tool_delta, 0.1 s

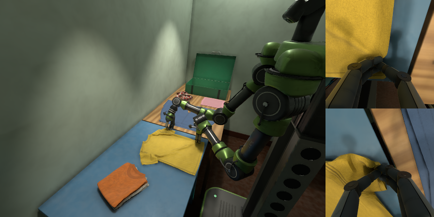R 75 725 1043, 0 100 0, 73 0 69, 0, tips 0 -6 144, 12 3 147, -12 3 146. L 285 725 888, 0 100 0, 43 0 90, 0, tips 0 -2 143, 12 -2 145, -12 -4 146. Base. Camera 742, 1 46 89, 100 -2 0

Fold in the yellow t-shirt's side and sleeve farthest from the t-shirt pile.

R500501491500500499500t500526484i500478488m500479488 L500500496500500500500t500477485i500518490m500521488
